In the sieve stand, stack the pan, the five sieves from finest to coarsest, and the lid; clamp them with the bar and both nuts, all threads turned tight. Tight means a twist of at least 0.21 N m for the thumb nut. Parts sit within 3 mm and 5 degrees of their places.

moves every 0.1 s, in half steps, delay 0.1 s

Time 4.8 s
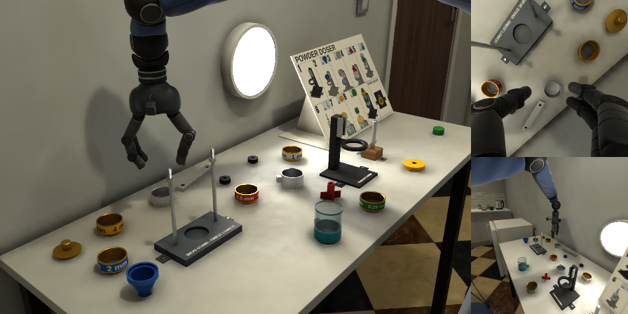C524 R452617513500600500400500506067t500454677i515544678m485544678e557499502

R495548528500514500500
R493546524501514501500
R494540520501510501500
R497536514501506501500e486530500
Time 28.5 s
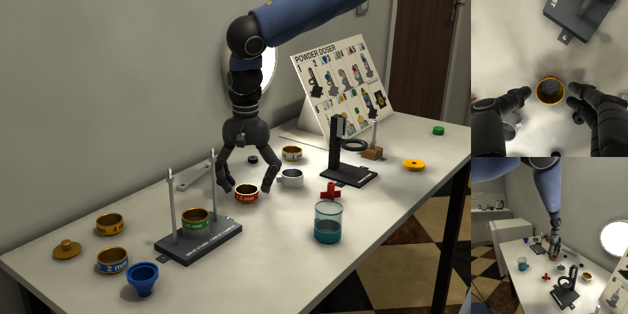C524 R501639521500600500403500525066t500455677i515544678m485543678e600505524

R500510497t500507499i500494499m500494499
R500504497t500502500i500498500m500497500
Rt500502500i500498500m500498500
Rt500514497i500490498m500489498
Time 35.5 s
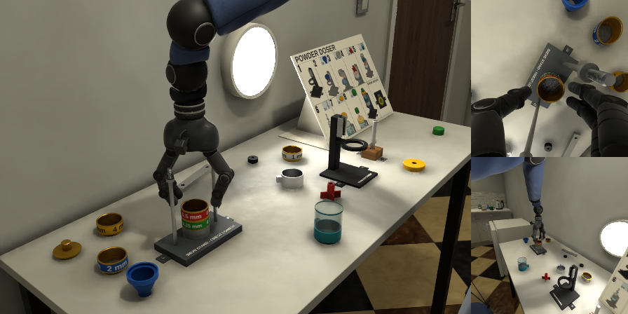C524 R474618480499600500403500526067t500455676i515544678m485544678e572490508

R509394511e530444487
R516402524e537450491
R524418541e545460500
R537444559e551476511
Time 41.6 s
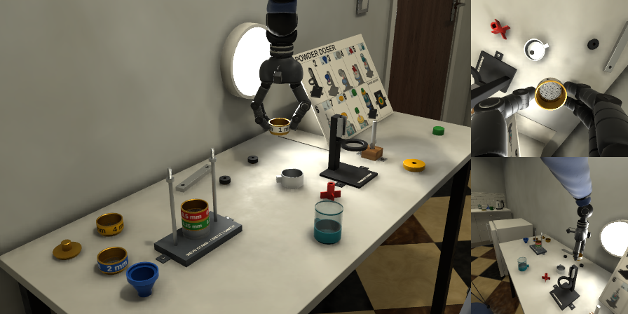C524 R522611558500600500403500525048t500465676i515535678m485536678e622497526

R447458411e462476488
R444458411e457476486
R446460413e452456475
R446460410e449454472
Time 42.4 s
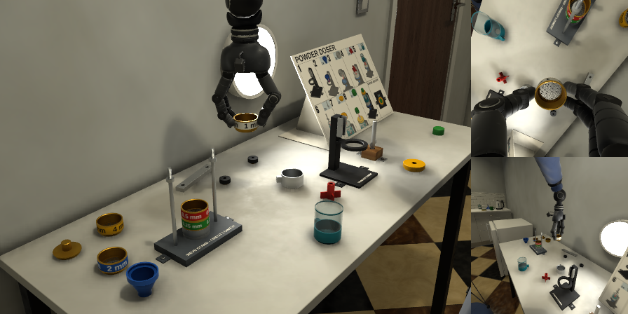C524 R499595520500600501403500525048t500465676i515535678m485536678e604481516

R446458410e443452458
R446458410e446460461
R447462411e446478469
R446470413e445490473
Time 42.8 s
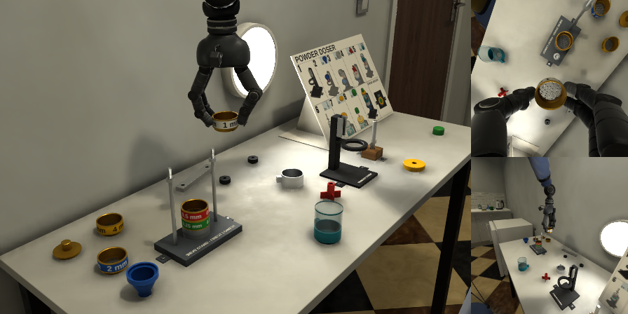C524 R488587501501600501403500525048t500465676i515535678m485536678e592472507

R447486411e440498475
R451514418e439514482
R457542430e442530493
R471572452e452546506
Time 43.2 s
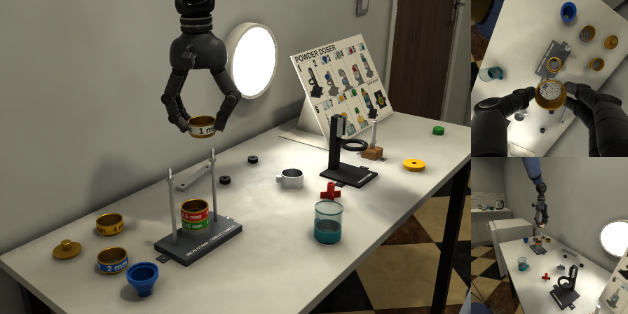C524 R477587484501600501403501525048t500465676i515535678m485536678e579473502

R486592472e460558514
R496600487e473564521
R500598494
R500574497e486564526
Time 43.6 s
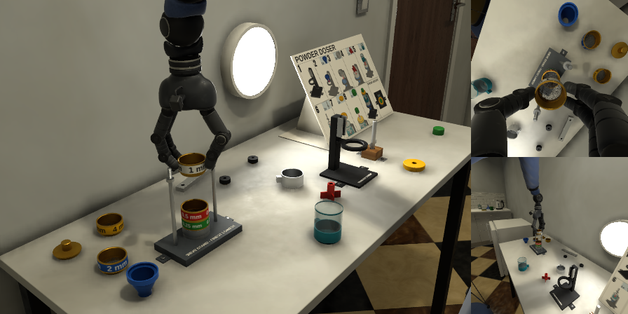C524 R474607479501600500403501525048t500465676i515535678m485536678e572485505

R500548497e490554521
R500520497e496526510
R501504496e499510504
hold
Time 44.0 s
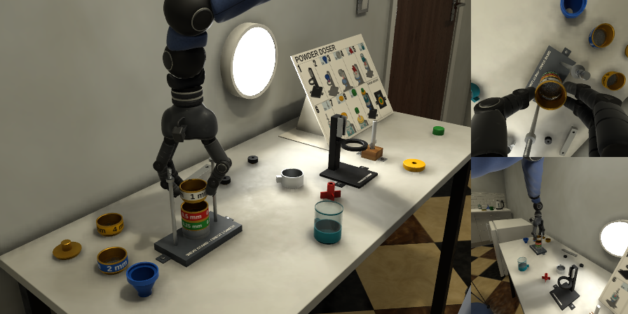C524 R474616479501600500403501525048t500465676i515535678m485536678e571491508

hold
hold
hold
R499498499
hold
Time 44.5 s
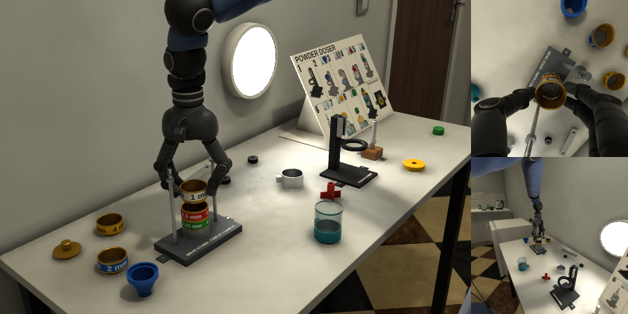C524 R474617479500600500403500525048t500465676i515535678m485536678e571492508

hold
hold
R500508500
R500518500
R500522497
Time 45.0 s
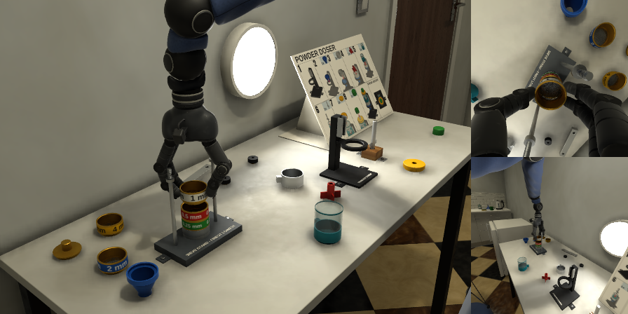C524 R474619479500600500403500525048t500465676i515535678m485536678e570493508

R500518497
R500514497
R500510497
R499506496
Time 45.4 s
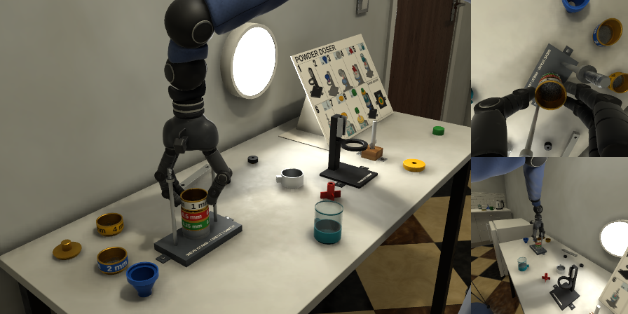C524 R474623479500600500403500525048t500465676i515535678m485536678e570496509

R500504497
R500502497
hold
hold
R500502497t500510498i500492499m500491499
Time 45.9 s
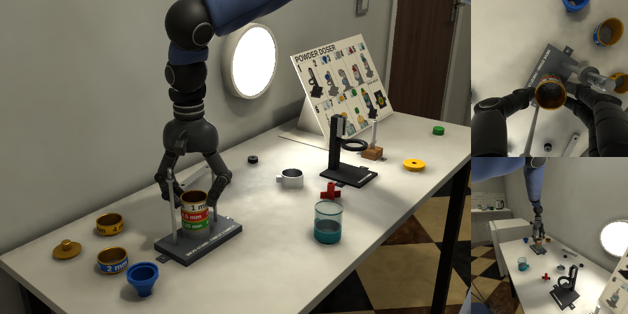C524 R473623479500600500403500525050t500463676i515535678m485536678e570496509

Rt500500501i500499500m500499500
Rt500499500i500501500m500501500
Rt500498500i500503500m500503500
Rt500497499i500504500m500504500
hold
Rt500498500
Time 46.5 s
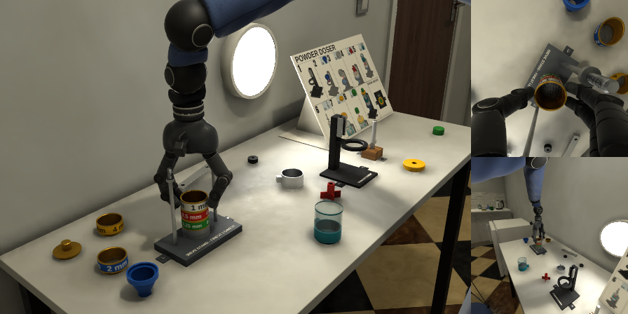C524 R474624479500600500403500525057t500460676i515539678m485540678e569496509

Rt500498500i500502500
R500488497t500495500i500505500m500504500
R497472497i500505500e500488494
R486450500e497472486
R468428504t500498501e487464476
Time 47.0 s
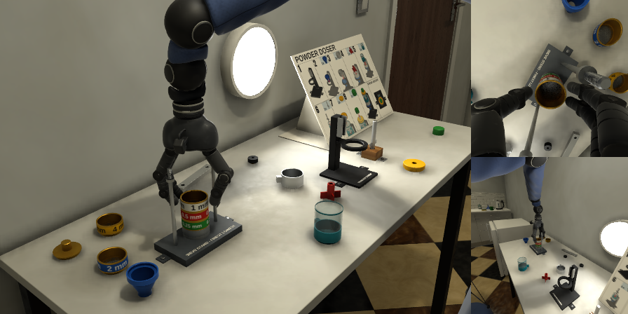C524 R473620479500600500403500525065t500456676i515543678m485543678e570493508

R451412505e477460469
R443410503e467462462
R436416499e459466456
R433428493e452474452
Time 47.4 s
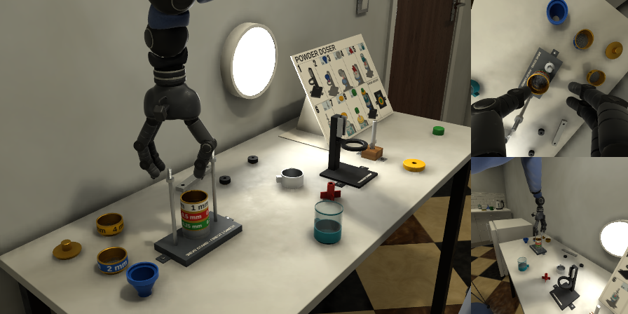C524 R462602480500600500403500525068t500454677i515544678m485544678e564484500

R425446479e439484448
R421476464e425504445
R422506448e422520448
R430532434e426534455
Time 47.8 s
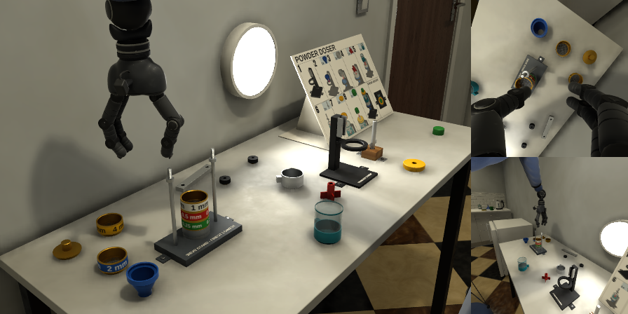C524 R446594475501600500403501525068t500454677i515544678m485544678e550483488

R447554434e438544469
R466574441e448554482
R480588452e458560492
R488596463e466566500
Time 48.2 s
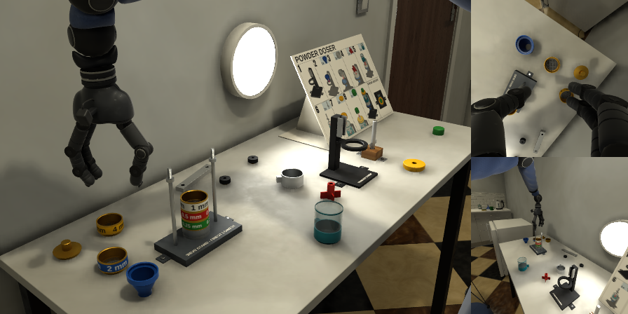C524 R436607462501600500403501525068t500454677i515544678m485544678e538493483

R490596470e467570502
R493596473e470570502
R494582477e477558500
R498560484e483544500
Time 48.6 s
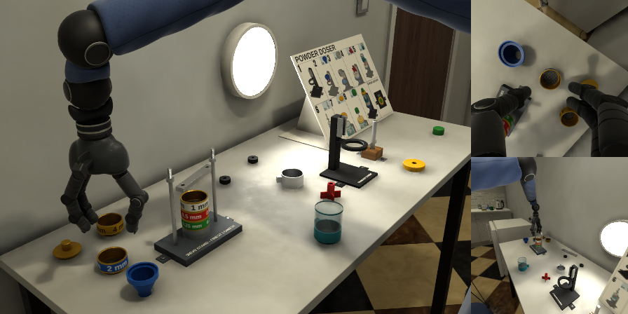C524 R434628456501600500403501525068t500454677i515544678m485544678e532506482

R500532492e493524501
R501510496e494514500
hold
hold
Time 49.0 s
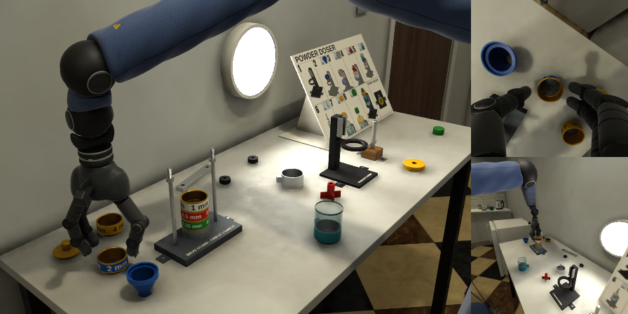C524 R433635455501600500403500525068t500454677i515544678m485544678e531508483

hold
R500506500
R501516501
R503522500
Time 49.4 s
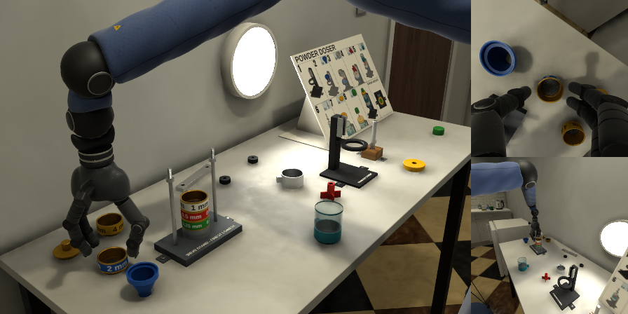C524 R434637455500600500403500525068t500454677i515544678m485544678e531510483

R501520499t500504500i500496500m500496500
R501516499t500511500i500489500m500489500
R500512497t500508499i500495500m500495500
Rt500503500
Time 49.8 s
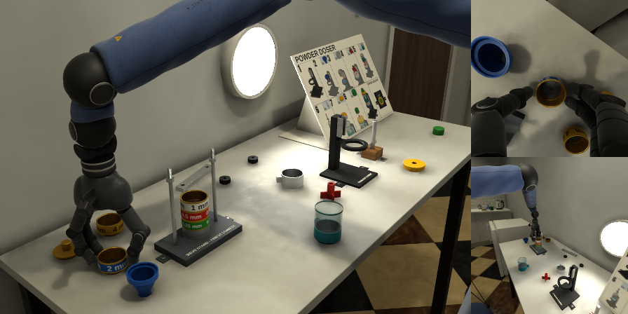C524 R434641456500600500403500525053t500462677i515537678m485537678e531512483

R500500497t500503500i500498500m500499500
Rt500514497i500489498m500489498
Rt500525493i500481496m500481496
Rt500528490i500478494m500477494
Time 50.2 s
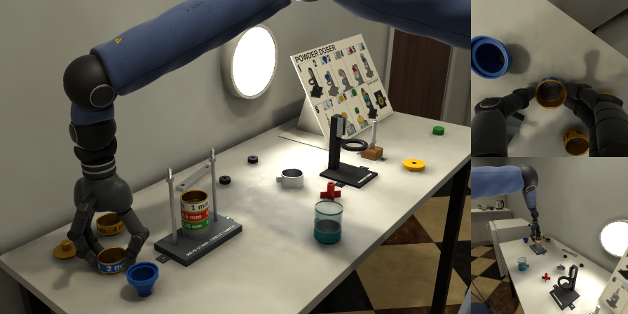C524 R434641455500600500403500525048t500465676i515536678m485536678e531513483

R501496499t500524492i500480495m500480495
R501488499t500523493i500481495
R500480497t500520494i500482496m500482496
R500468497t500519494i500483496m500483496
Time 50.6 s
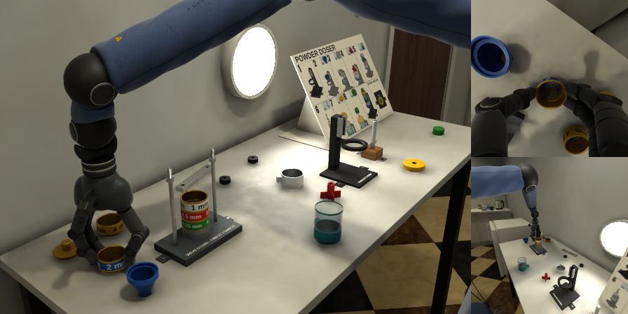C524 R434639456500600500403500525048t500466676i515536678m485536678e531512484

R500460497t500518495i500484497m500484497e501478493
R500464497t500517495i500485496e501478493
R500474497i500485497m500485497
R500486497
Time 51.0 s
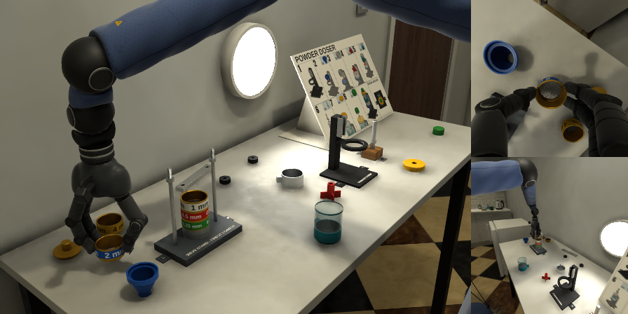C524 R434632455500600500403500525048t500465676i515536678m485536678e532507483

Rt500516496i500486497
hold
Rm500486497
R501494499t500516496
R506480500i500487497
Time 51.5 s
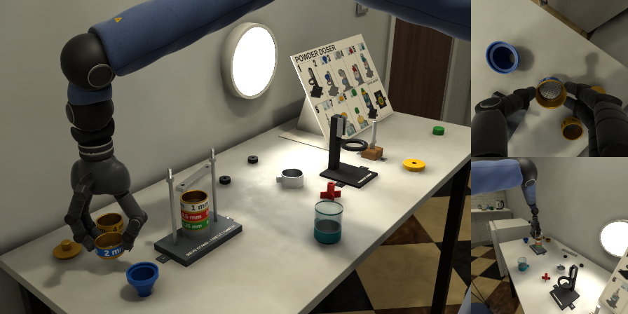C524 R434632455500600500403500525048t500465676i515536678m485536678e532506483

R510462504t500515496
R518434510
R527412513e534446511
R531402517e540436508
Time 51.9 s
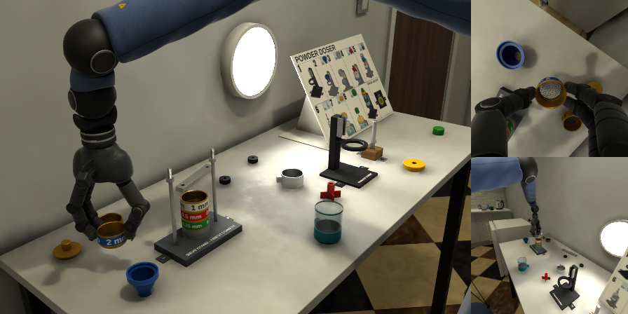C524 R437622457500600500403500525048t500465676i515536678m485536678e538498485

R530398515
R531396517
R534398517
R543408522e551428500
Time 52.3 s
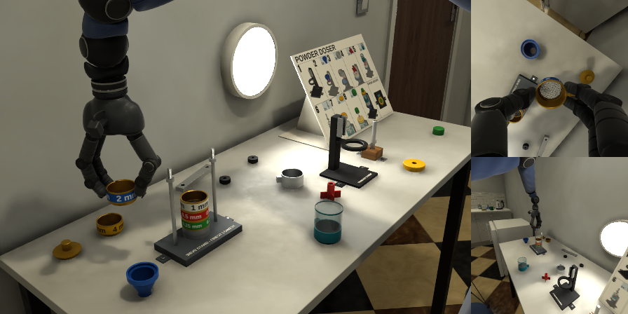C524 R444600461500600500403500525048t500465676i515536678m485536678e548485488

R557418531e562418497
R572434538e572438515
R581458543e578468535
R582490548e574490545
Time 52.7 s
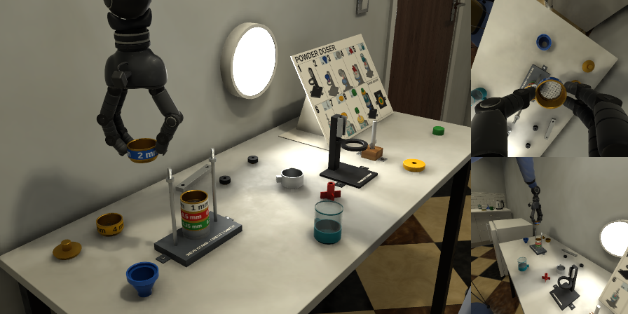C524 R457585469500600500403500525048t500465676i515536678m485536678e565470492

R578520543e565510548
R561548532e544526544
R543572522e523540539
R523590508e502564541
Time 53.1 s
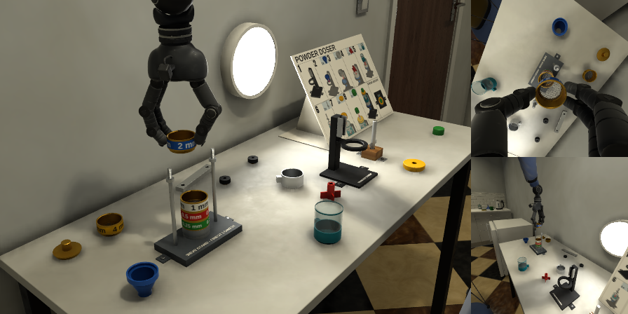C524 R472591478500600500403500525048t500465676i515536678m485536678e575475501

R508592500500502500500
R501574499
R500544497
R500518494
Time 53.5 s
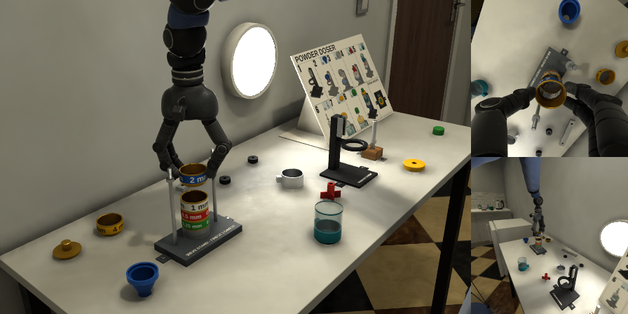C524 R474609479500600500403500526048t500465676i515536678m485536678e573486506

hold
R500496497
hold
R499500499
